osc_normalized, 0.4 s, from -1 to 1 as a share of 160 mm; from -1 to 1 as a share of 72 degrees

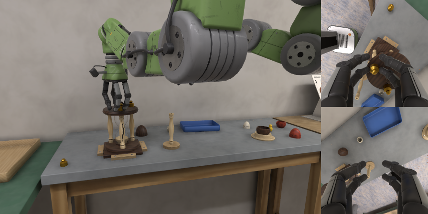R 543 -194 262, 0 0 -100, -80 -60 0, 37, tips 18 -27 147, 18 26 147, -18 26 147, -18 -26 147. L 559 126 189, -1 0 -100, 99 12 -1, 20, tips 18 18 146, 18 -18 147, -18 -19 147, -18 19 147. Base. Camera -131 440 334, 79 -58 -20, -60 -80 -1

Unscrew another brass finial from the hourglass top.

[0.000, 0.000, 0.000, 0.000, 0.000, 0.000, 0.41, 0.000, 0.000, 0.000, 0.000, 0.000, 0.000, 0.000, 0.000, 0.000, 0.000, 0.000, 0.000, 0.005, -0.004, -0.008, -0.004, -0.002, -0.040, 0.82, 0.000, -0.022, -0.006, 0.000, 0.037, -0.012, 0.000, 0.036, -0.010, 0.000, -0.033, -0.010, 0.000, 0.000, 0.000]
